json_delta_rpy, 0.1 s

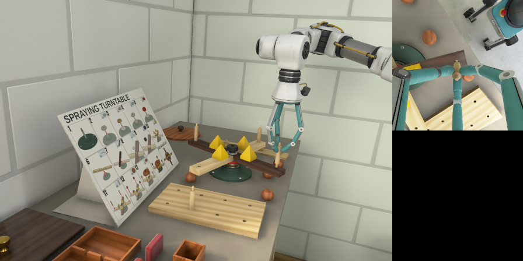R 411 -78 940, 0 0 -100, -42 91 0, 9, tips 0 -12 199, 8 5 199, -9 5 199. Base. Camera 324 855 1270, 34 -89 -30, -93 -37 5

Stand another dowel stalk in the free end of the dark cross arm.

{"arm": {"position": {"x": 0.2, "y": -0.3, "z": -2.9}, "grip": 0.00}}
